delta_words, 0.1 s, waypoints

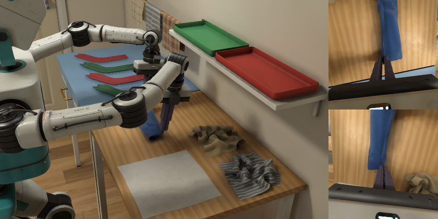R 1 728 1144, -17 98 5, 93 14 35, 2. L -65 725 1334, -9 98 -15, -91 -14 -39, 8. Base. Camera 1554, 0 50 87, 100 0 0

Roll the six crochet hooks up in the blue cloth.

R right 3 down 8 away 1 tipaway 0 open 1 L right 2 down 11 away 1 tipaway 0 close 1 B500500500
